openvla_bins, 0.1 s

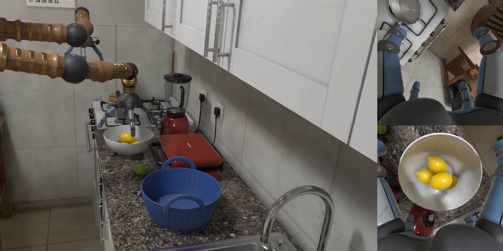R -299 6 1862, -7 93 35, -29 -36 89, 195, tips 0 -137 159, 138 0 162, 0 138 162, -138 0 162. L -611 -355 2176, -7 93 36, 29 36 -89, 195, tips 0 110 179, 110 0 179, 0 -110 179, -110 0 179. Camera 831, 7 -93 -36

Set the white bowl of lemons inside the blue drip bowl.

128 137 131 128 128 128 255 128 128 128 128 128 128 128 128 128 128 128 128 128 128 128 128 128 128 255 128 128 128 128 128 128 128 128 128 128 128 128
